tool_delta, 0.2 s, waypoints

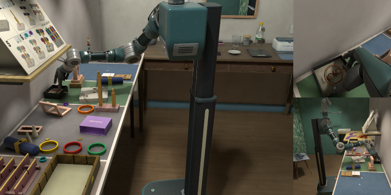R -506 645 1557, -32 93 -16, -46 0 89, 62, tips 15 -4 125, 18 98 126, 5 49 99, -10 40 65, -21 39 59. Base. Camera 707, 0 42 91, 100 0 0

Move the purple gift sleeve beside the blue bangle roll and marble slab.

R500500500500500500534t500491498i505508498m501552527r500501501l501500499 B500500500
